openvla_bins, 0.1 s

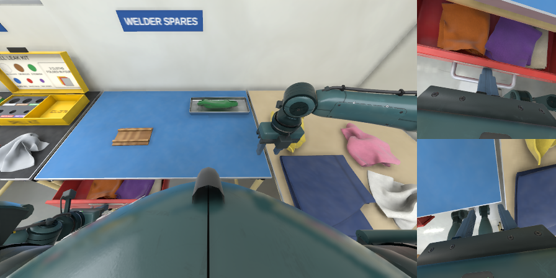R 204 41 479, 0 62 79, 100 -3 2, 50. L -412 273 549, 0 15 99, 100 0 0, 0. Base. Head 0 52. Camera 1339, 0 -62 -78

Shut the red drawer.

128 128 128 128 128 128 116 128 123 132 128 128 128 0 128 128 128 128 128
